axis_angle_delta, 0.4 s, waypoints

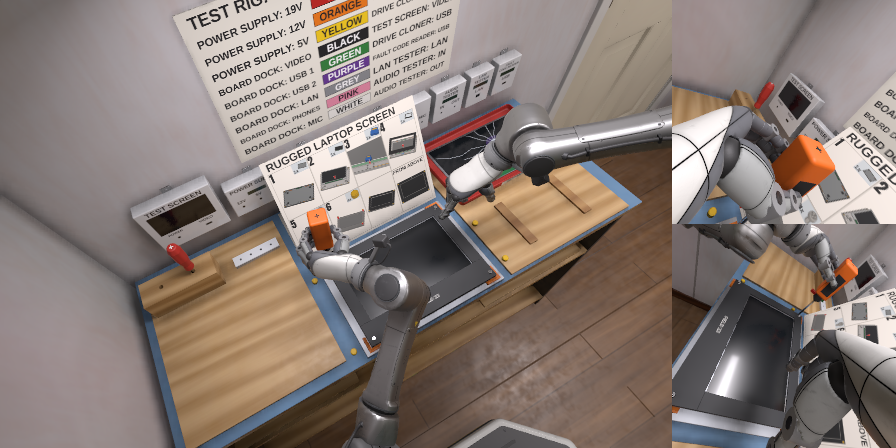R 678 -134 962, 0 -14 -99, 28 95 -14, 71, tips 9 -10 133, 16 107 136, 6 47 80, -11 43 72. L 772 194 1001, 91 -23 -36, -24 -97 1, 36, tips 14 -23 134, 26 -75 136, 7 -76 135, -11 -76 131. Base. Camera 339 297 1726, 51 -17 -85, -46 -88 -10

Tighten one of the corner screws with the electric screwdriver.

right position: -0.1 0.0 0.0; rotation: -0.77 -0.64 -0.03 0.1; gripper: 7.0; thumb: -0.1 0.0 0.0; index: 0.0 0.4 -0.2; middle: 0.0 0.0 0.0; ring: 0.0 0.0 0.0
left position: 0.0 -0.1 0.1; rotation: 0.02 -0.42 0.91 0.5; gripper: 2.1; thumb: 0.1 -4.4 -1.8; index: -0.4 2.6 -0.9; middle: -0.1 1.4 -0.4; ring: 0.0 0.7 -0.2
base: 0.0 0.0 0.0
